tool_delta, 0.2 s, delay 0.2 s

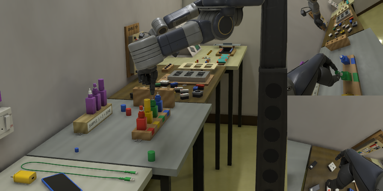R -19 405 2116, -1 100 0, -69 0 72, 47, tips 15 4 124, 15 89 125, 6 43 74, -10 40 66, -22 39 60. L 18 430 1671, 1 100 0, 15 0 -99, 2, tips 15 -35 124, 16 -60 125, 7 -44 66, -10 -41 59, -22 -40 53. Base. Camera 576, -1 26 97, 100 4 0

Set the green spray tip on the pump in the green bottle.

R500500500500500500499t500501500i500500500m500500500r500500500l500500500 L500500516500500500498t501494498i501505499m500500500r500500500l500500500 B500500500
